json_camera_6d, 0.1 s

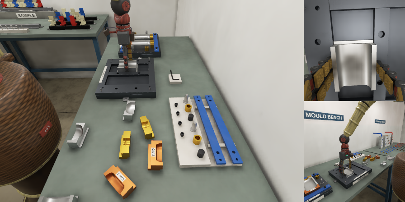R -130 -198 856, 0 74 67, 3 67 -74, 83. Camera 481, -1 -74 -67
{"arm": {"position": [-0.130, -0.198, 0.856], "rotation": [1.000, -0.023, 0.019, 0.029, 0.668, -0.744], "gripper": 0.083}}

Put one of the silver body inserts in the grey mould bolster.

{"arm": {"position": [-0.129, -0.197, 0.858], "rotation": [1.000, -0.022, 0.019, 0.029, 0.673, -0.739], "gripper": 0.098}}
